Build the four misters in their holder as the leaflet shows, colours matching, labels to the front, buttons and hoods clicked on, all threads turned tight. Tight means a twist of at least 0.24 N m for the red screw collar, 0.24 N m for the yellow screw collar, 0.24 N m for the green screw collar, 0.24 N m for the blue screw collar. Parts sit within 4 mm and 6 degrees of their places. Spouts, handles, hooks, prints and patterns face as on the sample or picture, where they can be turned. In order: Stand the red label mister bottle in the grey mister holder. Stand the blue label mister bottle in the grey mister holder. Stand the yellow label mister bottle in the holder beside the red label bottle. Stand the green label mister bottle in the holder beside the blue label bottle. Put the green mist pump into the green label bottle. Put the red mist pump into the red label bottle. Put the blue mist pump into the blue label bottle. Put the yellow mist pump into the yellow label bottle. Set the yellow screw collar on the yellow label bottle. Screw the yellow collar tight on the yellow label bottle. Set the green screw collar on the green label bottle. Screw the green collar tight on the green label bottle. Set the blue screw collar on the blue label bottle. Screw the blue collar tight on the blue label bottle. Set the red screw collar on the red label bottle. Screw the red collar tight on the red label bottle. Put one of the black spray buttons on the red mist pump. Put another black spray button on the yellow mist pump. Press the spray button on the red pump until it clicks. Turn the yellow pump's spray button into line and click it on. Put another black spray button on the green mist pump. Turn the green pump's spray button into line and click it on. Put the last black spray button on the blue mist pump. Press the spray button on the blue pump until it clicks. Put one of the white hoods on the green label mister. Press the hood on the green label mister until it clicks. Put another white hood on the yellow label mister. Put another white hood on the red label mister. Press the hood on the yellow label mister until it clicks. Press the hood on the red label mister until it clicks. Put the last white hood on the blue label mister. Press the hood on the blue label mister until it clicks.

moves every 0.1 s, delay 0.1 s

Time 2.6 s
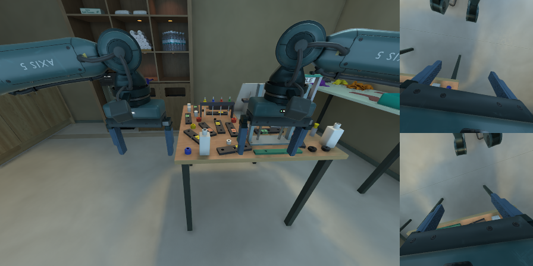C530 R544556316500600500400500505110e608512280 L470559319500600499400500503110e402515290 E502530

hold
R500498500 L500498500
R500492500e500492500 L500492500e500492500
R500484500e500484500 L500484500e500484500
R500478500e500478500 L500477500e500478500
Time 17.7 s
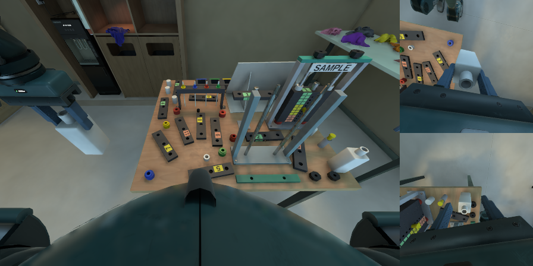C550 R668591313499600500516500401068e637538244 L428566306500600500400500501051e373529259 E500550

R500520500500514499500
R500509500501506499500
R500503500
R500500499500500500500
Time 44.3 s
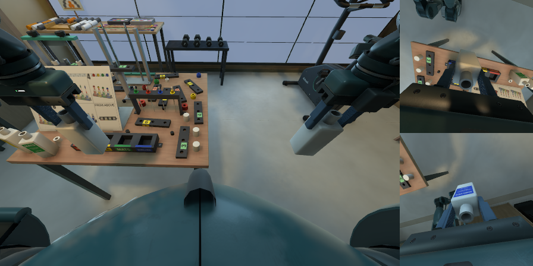C550 R578566306500600500599500489051e635519250 L428566306500600500400500501051e375528260 E500550

B525541560
B525541560
B525541560
B525540558
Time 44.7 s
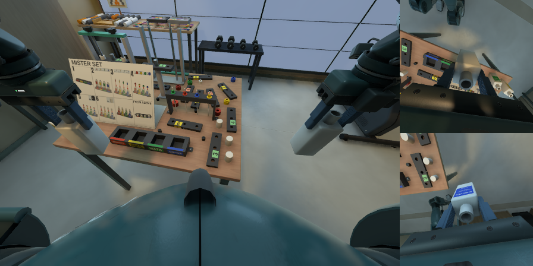C550 R578566306499600500599500489051e632519254 L428566306500600500400500501051e373528258 E500550

B524538556
B523537555
B521535552
B520532548
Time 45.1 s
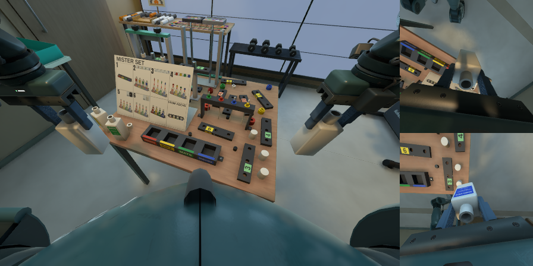C550 R578566306500600500599500489051e635519250 L428566306500600500400500501051e375528260 E500550

B518529543
B516525538
B514522532
B512517526
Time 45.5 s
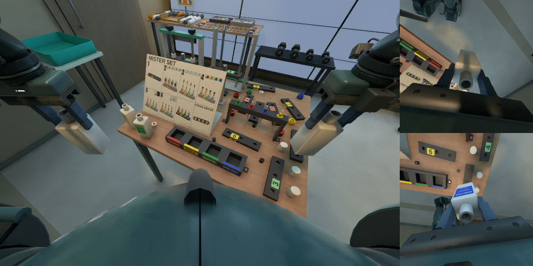C550 R578566306500600500599500488051e634519252 L428566306500600500400500501051e374528259 E500550

B509513519
B505508513
hold
hold
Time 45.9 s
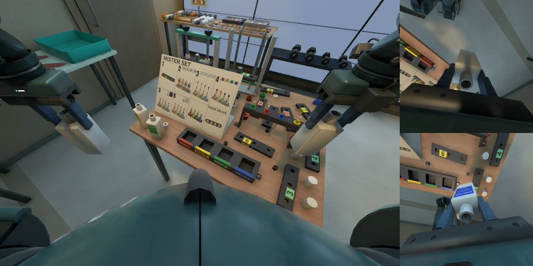C550 R578566306500600500599500488051e633519253 L428566306500600500400500501051e373528259 E500550

hold
hold
hold
hold
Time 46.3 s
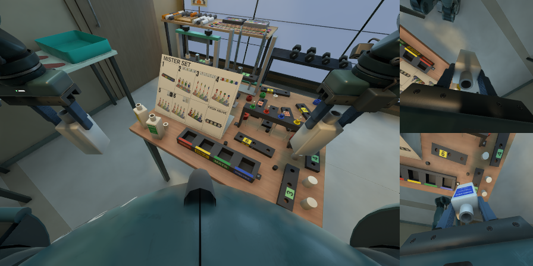C550 R578566306499600500599501488051e633519254 L428566306500600500400500501051e373528259 E500550

hold
L504502503500495500500
L509505507500489500500
L518510513500479500500
L527515519500469499500
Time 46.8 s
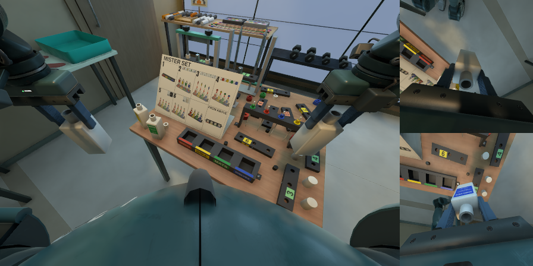C550 R578566306499600500599501488051e633519254 L430567307500600500400500494051e374528261 E500550

L533519524500462499500
L535520526501458499500e523489537
L537521526501457500500
L538521526501456499500
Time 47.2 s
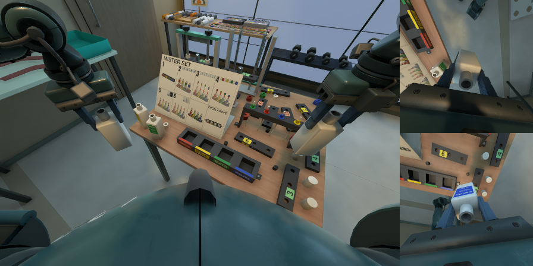C550 R578566306500600500599500488051e633519254 L443575316500600499416499446051e381524274 E500550

L537521526501457499500
L537521526500456499500
L537521526500456499500
L536521526501456499500e535501529
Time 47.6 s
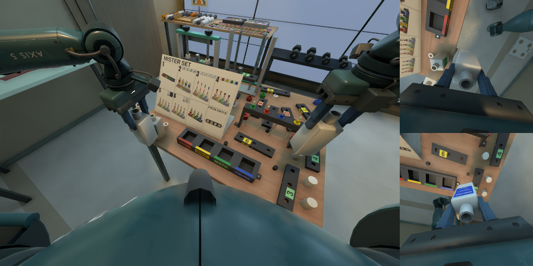C550 R578566306500600500599500489051e633519254 L458584327500600500464499407051e394523290 E500550

L536521527501456499500e537501527
L536520527501456499500
L537520527500457500500
L537520526500457500500
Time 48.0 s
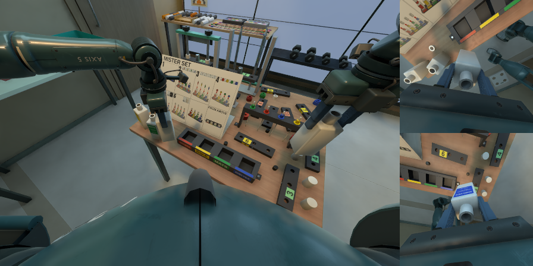C550 R578566306500600500599500489051e633519254 L474593338500600500527500404051e409525302 E500550

L535519524501459499500
L529517522501464499500
L521512516500473499500
L514508510500483499500
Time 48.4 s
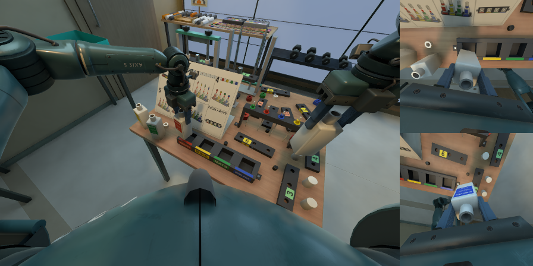C550 R578567306499600500599500489051e632519254 L488601348500600500575500434051e426529309 E500550

L506503505500492500500
hold
L500499500500500500500
hold
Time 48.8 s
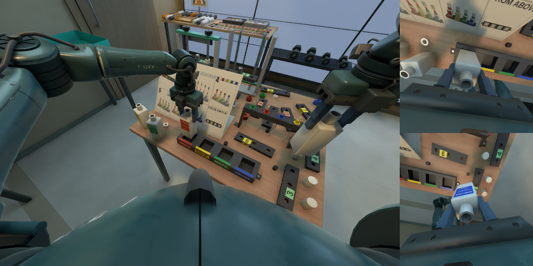C550 R578567306499600500599501489051e633519254 L491603351500600499585500447051e430531311 E500550

L500500500
L500504499499500500500
L499509498498500500500
L500511498
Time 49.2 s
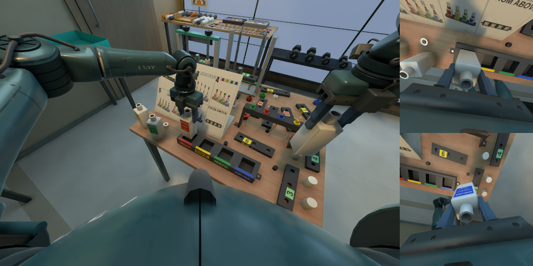C550 R578567306499600500599501488051e633519254 L492604350500600499585499447051e430531311 E500550

L500512499
L501514500
L500517500
L500517500
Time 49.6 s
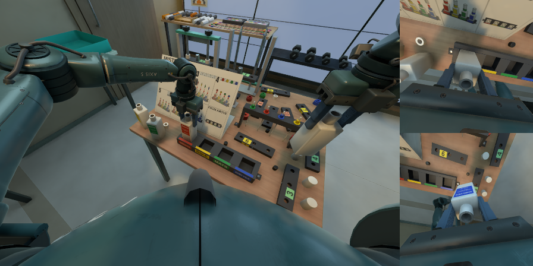C550 R578567306499600500599501488051e633519254 L492610350500600498585499447051e431534311 E500550

L500516500
L500513500
L499510500
hold
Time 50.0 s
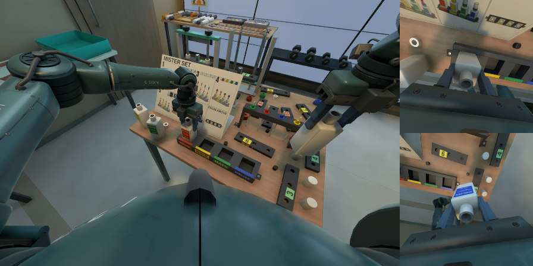C550 R578567306499600500599501488051e633519254 L491616350500600498585499447051e432538311 E500550

hold
hold
L500502500500500500519
hold
hold
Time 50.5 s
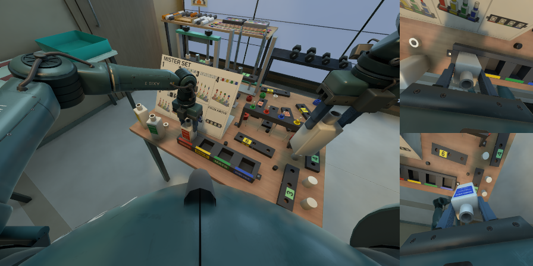C550 R578567306499600500599501488051e633519254 L491617350500600498585499447058e432538311 E500550

hold
hold
hold
R499501500500497500500 L500496500
R497504501500491500500 L500490500
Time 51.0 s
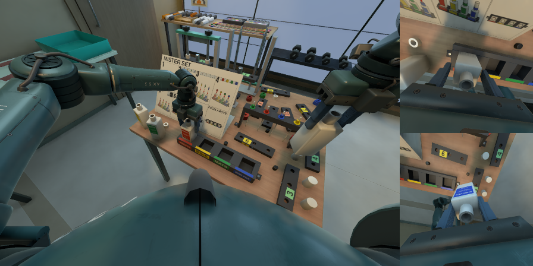C550 R578567306499600500599501489051e633519254 L491617350500600498585499447070e432539311 E500550

R494509502500482500500 L500479500
R489514502500471500500 L500467500e497480498
R486517503501462500500 L498456500e496474497
R484519503501458500500 L495450501500501500500
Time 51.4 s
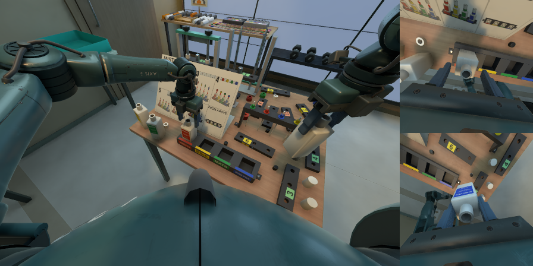C550 R575571306499600500598501521051e632518256 L491606350500600498585499447070e431534311 E500550

R484521504500457500500 L487453505499502500500
R484522504500456500500e492497517 L475462511499503500500
R484521504501456500500e492497516 L464478517500503500500
R483520504501456500500e492499517 L456494521501504500500
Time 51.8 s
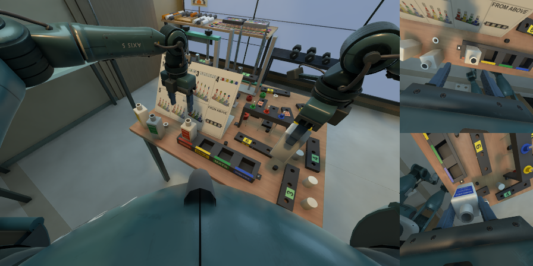C550 R568580308500600500567500574051e629518263 L484588353500600498583498444070e426524309 E500550

R483520504500457500500e492502519 L452508522501505500500
R483520504500456500500e490501520 L452514522501506500500
R484520504500456500500e489501520 L452515522501505500500
R485520504500456500500e487501520 L452514523501505500500
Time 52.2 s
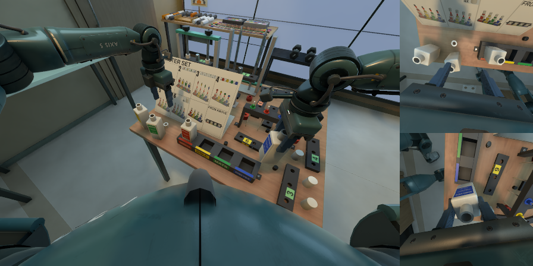C550 R561588310500600500509500600051e625518271 L464591362501600499578499438070e417526306 E500550

R485520504500456500500 L452515523501505500500
R484521504500456500500 L453515522500505500500
R484520503500458500500 L455514520500505500500
R485519504500459500500 L458513520501505501500
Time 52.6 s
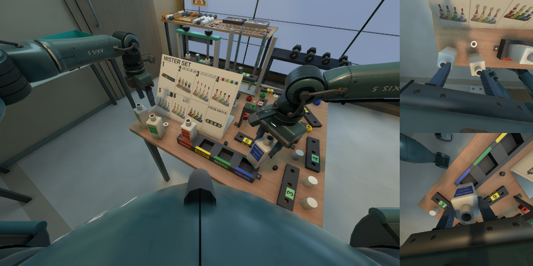C550 R555597311500600499448501586051e620519280 L444597372501600499574499433070e413532305 E500550

R487515503500465500500e488504515 L466511516501504501500
R491511502500476500500e492501510 L478508511
R496506501501486500500 L488504506
R499502500
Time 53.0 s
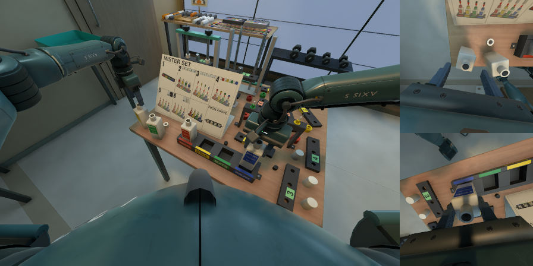C550 R550603313501600499417501555051e615521286 L432602378500600500571500429070e414536305 E500550

hold
hold
hold
R502504501
R504508501499501500500
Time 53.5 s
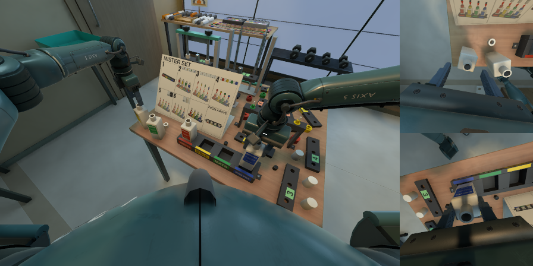C550 R550603313501600500415500553051e615522287 L431602378500600500571500429070e414536306 E500550

R503511501
R501512500
R500514500
R501516501
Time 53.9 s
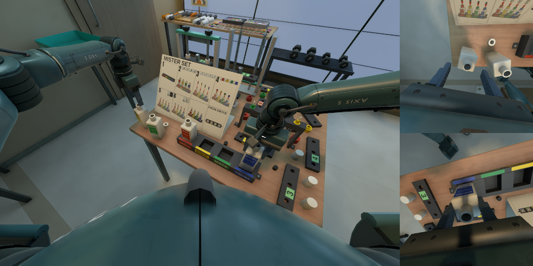C550 R551608313501600499416501554051e615524287 L431602378500600500571500429070e414536306 E500550

R501517501
R500517501
R500513501
R500509501
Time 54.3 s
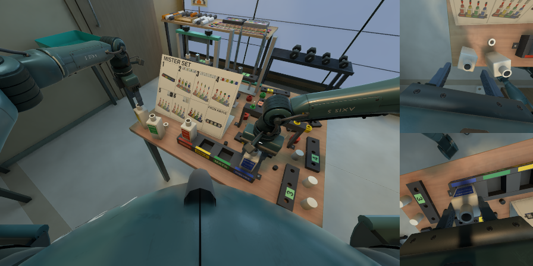C550 R551615313500600499416501554051e614527289 L431602378500600500571500429070e414536306 E500550

R501505501
hold
L500501501500501500500
hold
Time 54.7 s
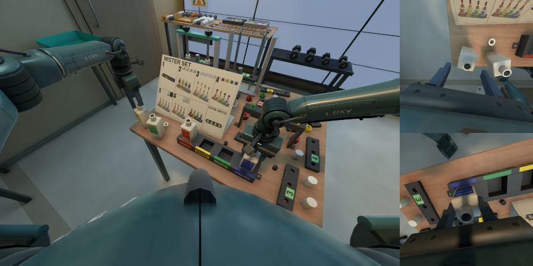C550 R551616313501600499416501554051e614528290 L431602378500600500571500429070e414536306 E500550

L500500501500500500500
R501505501500500500519
hold
hold
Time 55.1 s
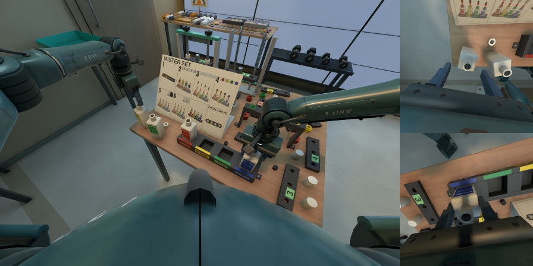C550 R551617313501600499416501554059e614528290 L431602378500600500570500429070e414536306 E500550

hold
R500498499 L500501499
R500493500 L501506499500501500500
R500486502500499500500 L501512499500502500500
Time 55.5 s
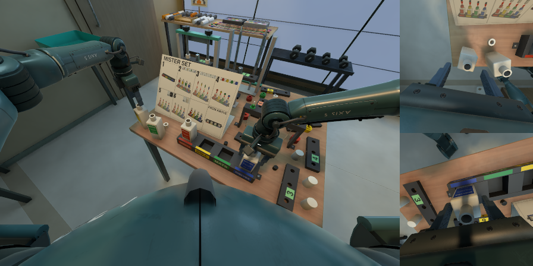C550 R551617313501600499416501554070e614529290 L431602378500600500570500429070e414536306 E500550

R501475506500498500500e503485494 L501519499500502500500
R502466511500497500460 L501524499
R504464524500494500460 L501527500
R506468536500490500464 L500526500
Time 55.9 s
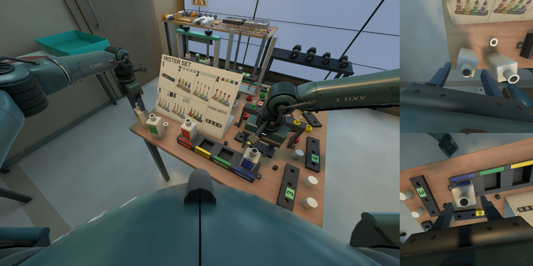C550 R552605316501600499414501551059e615524288 L432610377500600500569500427070e414540306 E500550

R509477547500488500500 L500521500
R510486552500487500500 L500515500
R511492554500486500500e484501515
R511493556500485500500e480503518
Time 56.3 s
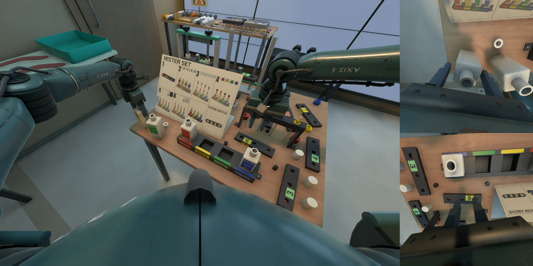C550 R556597336500600499407501536028e612522290 L432618377500600500569500427070e415544306 E500550

R512494556501485500500e478505519 L500500500
R511495554502485500500e476508520
R510495552502486500500e474508519
R510495547501488500500
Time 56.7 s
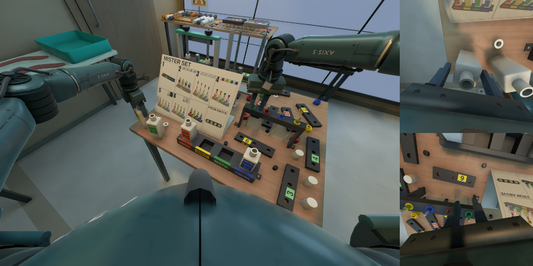C550 R561594359500600500401500515028e603524297 L432618377500600500569500427070e416545306 E500550

R507496535501491500500
R505498522501494499500
R502499510
hold
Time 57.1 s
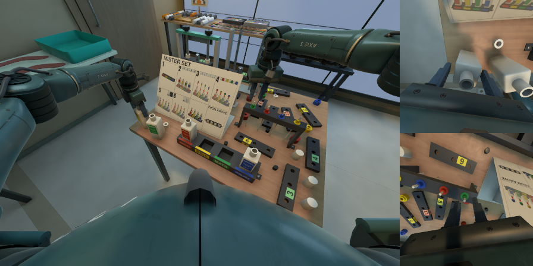C550 R563592372500600500400500503028e593527304 L432618377500600500569500427070e416545306 E500550

R500500501500500500500
L500500500500500500478
hold
hold
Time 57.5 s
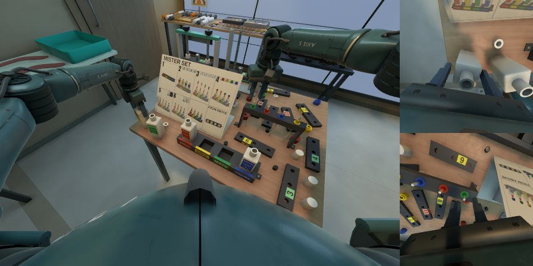C550 R563592372500600500400500503028e592527304 L432618377500600500569500427064e416545306 E500550

hold
hold
hold
L500500500500500500496
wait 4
L500494500
L500486500
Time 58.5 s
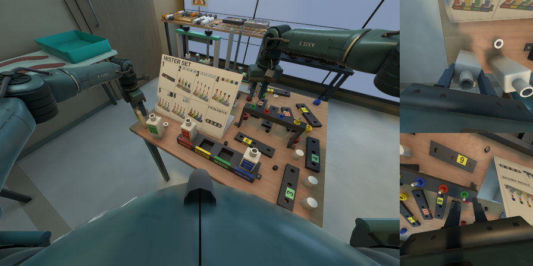C550 R563592372500600500400500503028e592527304 L432618377500600500569500427051e416545306 E500550

L500471500
L500459500
L500449499
L501446499
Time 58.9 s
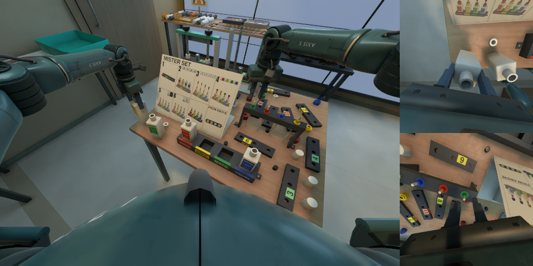C550 R563592372500600500400500503028e592527304 L432605377500600500569500428051e414539306 E500550

L507445497
L514449493e501470496
L525456487500498500500e500473496
L534466482500497500500
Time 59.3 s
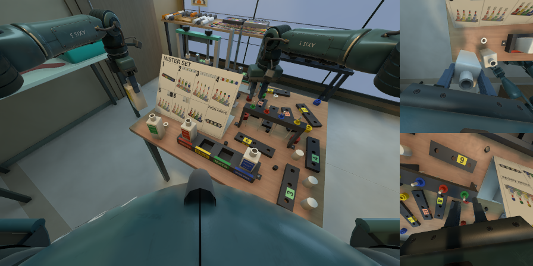C550 R563592372500600500400500503028e592527304 L436583376500600501569500428051e413528304 E500550

L543478478499497500500
L548486476499496500500
L549491476500496500500
L549493476500497500500
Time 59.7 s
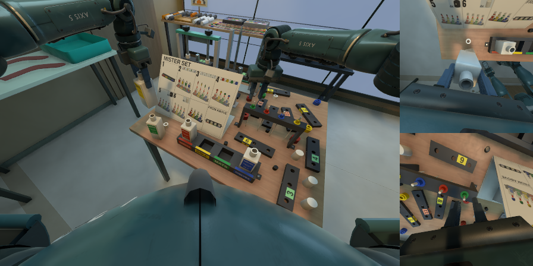C550 R563592372500600500400500503028e592527304 L454574366500600500573500432051e413521303 E500550

L549493476500497499500
L550493475499496499500
L549494475499496500500
L549494475500497500500e524489505
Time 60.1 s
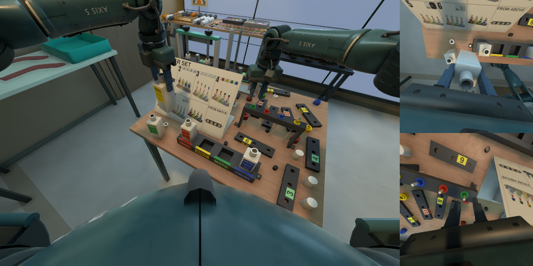C550 R563592372501600500400501503028e592527304 L475571356500600500577500436051e419517304 E500550

L550494476500497500500e527488504
L549494476500496500500
L549498476500496499500
L547505477500496499500
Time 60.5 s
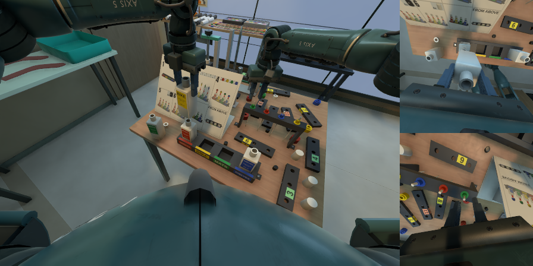C550 R563592372501600500400501503028e592527304 L495569346500600500580500440051e430513306 E500550

L540522481500496500500
L530537486500496500500
L517548492500497500500
L507552497500497499500
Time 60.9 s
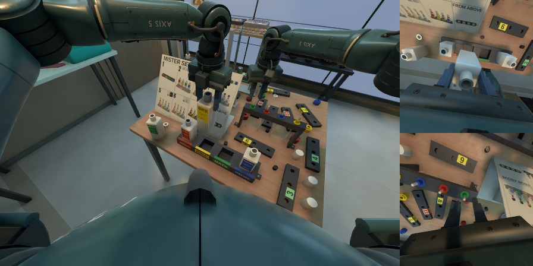C550 R563592372500600500400500503028e592527304 L510580338500600500583501444051e441515309 E500550

L501551500
L500546501500499500500
L500534501500499500500
L500522500
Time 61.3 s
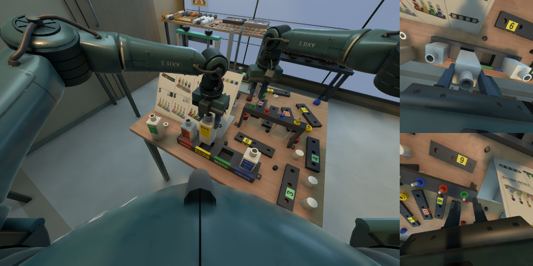C550 R563592372500600500400500503028e592527304 L511600338500600500584500447051e443526311 E500550

L500510500500499500500
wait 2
L500500500
hold
L499504499
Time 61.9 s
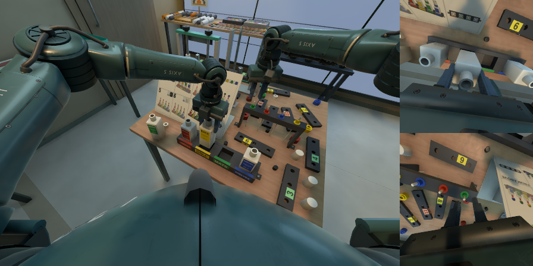C550 R563592372500600500400500503028e592527304 L511604338500600500585500447051e444529312 E500550

L498508498500501499500
L498511498
L499512500
L500514500
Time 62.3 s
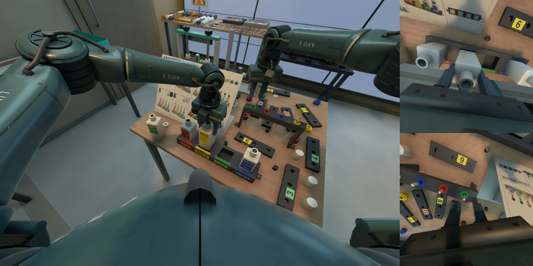C550 R563592372500600500400500503028e593527304 L511607337501600500585499447051e443530312 E500550

L500516500
L500517500
L500516500
L501514500
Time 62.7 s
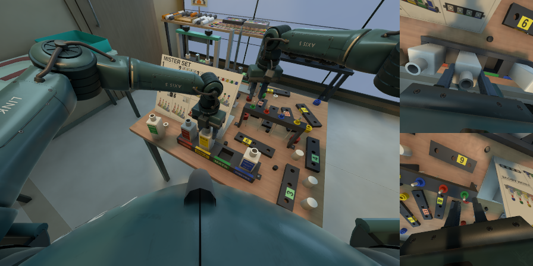C550 R563592372500600500400500503028e592527304 L511614337501600500585499447051e444534312 E500550

L500510500
hold
L499503500
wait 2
L499503500500500500519
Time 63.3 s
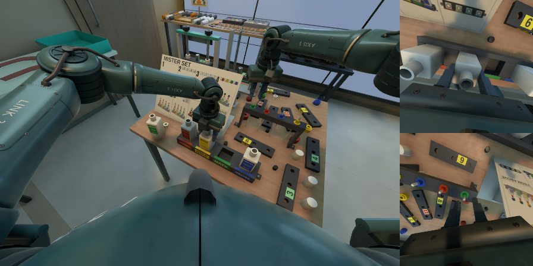C550 R563592372500600500400500503028e592527304 L511617337501600500585499447051e445536313 E500550

hold
hold
L500500500
hold
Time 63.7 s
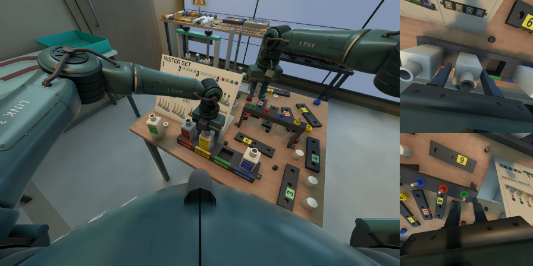C550 R563593372500600500400500503028e592527304 L511617337501600500585499447070e445536312 E500550

hold
R501503500 L500497500
R503508500 L500491500e501493500
R504516500 L500480500e499485499
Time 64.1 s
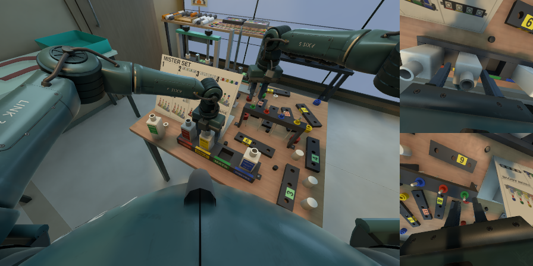C550 R564593372500600500400500503028e593527304 L511617337501600500585499447070e444536313 E500550

R504523500500500501500 L500468500
R503525500 L499458500500501500500
R501520500 L497452500499502500500
R500512500 L489453504500507500500
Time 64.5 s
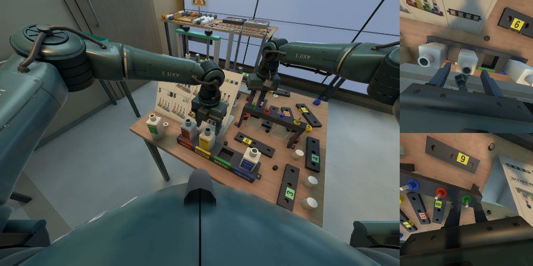C550 R565602372500600500400500503028e593532304 L511603337501600500584499446070e443528312 E500550

L477460508500515500500
R500501500 L466476512500522500500
L457492516500528500500
L452505518500531501500
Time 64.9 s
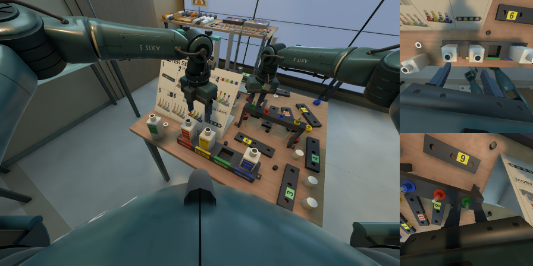C550 R565604372500600500400500503028e593533305 L500588341501600500569499428070e434521310 E500550

L451512518500532501500
L452515517500531500500
L452515517500531500500
L452515518501531501500
